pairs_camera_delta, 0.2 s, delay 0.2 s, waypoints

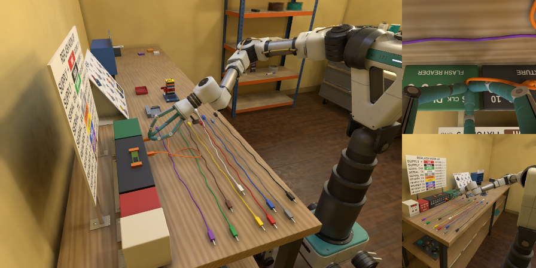R -197 8 954, -78 62 7, 2 13 -99, 0, tips 0 -9 199, 7 1 199, 0 1 199. Base. Camera 567, 0 -85 -53

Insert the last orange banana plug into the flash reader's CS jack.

position x=-2 y=-1 z=-1 rotation rx=-0.2 ry=-0.5 rz=+0.4 thumb thumb_x=+0 thumb_y=+2 thumb_z=-1 index index_x=-3 index_y=+1 index_z=-1 middle middle_x=-3 middle_y=+1 middle_z=-1 | base forward=+0 left=+1 turn_left=+0.0
